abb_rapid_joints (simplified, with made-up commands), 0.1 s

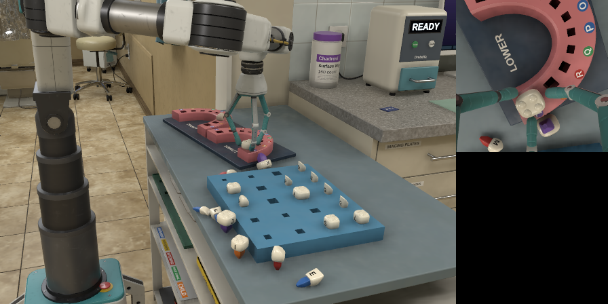R joints 90 45 -100 96 -93 79 -89, 516 -157 55, 0 0 -100, 78 -62 0, 44, tips 0 -29 199, 24 14 199, -25 14 200. Torso joints 365. Base. Camera 66 -1328 527, 29 88 -37, 95 -31 2
MoveAbsJ [89.8,44.5,-99.8,96.5,-93.1,79.1,-89.3], v10, fine, tool0;
g_MoveTo 44.3;
Set_thumb [0.0,-29.3,198.6];
Set_index [24.2,14.1,199.1];
Set_middle [-24.7,13.8,199.6];
Set_torso [364.5];
Set_base [0.0,0.0,0.0];

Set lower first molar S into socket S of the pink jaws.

g_MoveTo 47.4;
Set_thumb [0.0,-29.6,199.6];
Set_index [26.2,15.1,199.1];
Set_middle [-27.0,15.3,199.6];
